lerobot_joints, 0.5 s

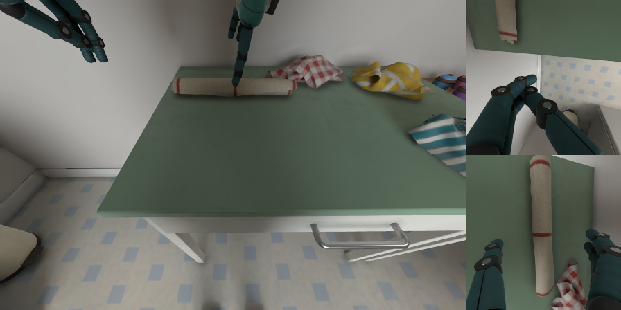R joints 100 32 -100 69 94 -44 57, 622 -9 915, 37 24 -90, 92 0 38, 126, tips 0 -75 146, 12 74 145, -12 74 145. L joints 102 73 -103 116 77 -57 69, 485 249 950, 35 1 -94, -94 0 -35, 0, tips 0 -30 138, 12 -18 151, -12 -18 152. Torso joints 486. Base. Head 0 49. Camera 186 0 1041, 66 0 -75, 0 -100 0
{"right_j1.pos": 100.1, "right_j2.pos": 32.0, "right_j3.pos": -100.4, "right_j4.pos": 69.3, "right_j5.pos": 94.3, "right_j6.pos": -44.2, "right_j7.pos": 57.2, "right_grip.pos": 100, "right_thumb_x.pos": 0.0, "right_thumb_y.pos": -74.9, "right_thumb_z.pos": 146.5, "right_index_x.pos": 11.5, "right_index_y.pos": 73.8, "right_index_z.pos": 145.0, "right_middle_x.pos": -11.5, "right_middle_y.pos": 74.1, "right_middle_z.pos": 145.3, "left_j1.pos": 102.0, "left_j2.pos": 73.5, "left_j3.pos": -103.0, "left_j4.pos": 115.8, "left_j5.pos": 76.8, "left_j6.pos": -57.5, "left_j7.pos": 68.8, "left_grip.pos": 0, "left_thumb_x.pos": 0.0, "left_thumb_y.pos": -29.7, "left_thumb_z.pos": 138.1, "left_index_x.pos": 11.5, "left_index_y.pos": -18.3, "left_index_z.pos": 151.0, "left_middle_x.pos": -11.5, "left_middle_y.pos": -17.8, "left_middle_z.pos": 151.5, "t1.pos": 486.5, "forward.pos": 0.0, "left.pos": 0.0, "turn_left.pos": 0.0, "pan.pos": -0.1, "tilt.pos": 48.8}

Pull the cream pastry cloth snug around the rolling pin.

{"right_j1.pos": 98.0, "right_j2.pos": 30.2, "right_j3.pos": -99.3, "right_j4.pos": 65.2, "right_j5.pos": 95.4, "right_j6.pos": -44.1, "right_j7.pos": 54.2, "right_grip.pos": 92, "right_thumb_x.pos": 0.0, "right_thumb_y.pos": -69.2, "right_thumb_z.pos": 145.7, "right_index_x.pos": 11.5, "right_index_y.pos": 62.7, "right_index_z.pos": 146.8, "right_middle_x.pos": -11.5, "right_middle_y.pos": 62.9, "right_middle_z.pos": 146.9, "left_j1.pos": 102.0, "left_j2.pos": 73.5, "left_j3.pos": -103.0, "left_j4.pos": 115.8, "left_j5.pos": 76.8, "left_j6.pos": -57.5, "left_j7.pos": 68.8, "left_grip.pos": 0, "left_thumb_x.pos": 0.0, "left_thumb_y.pos": -32.6, "left_thumb_z.pos": 136.0, "left_index_x.pos": 11.5, "left_index_y.pos": -14.3, "left_index_z.pos": 149.9, "left_middle_x.pos": -11.5, "left_middle_y.pos": -13.6, "left_middle_z.pos": 150.5, "t1.pos": 486.5, "forward.pos": 0.1, "left.pos": 0.0, "turn_left.pos": 0.0, "pan.pos": -0.3, "tilt.pos": 48.7}
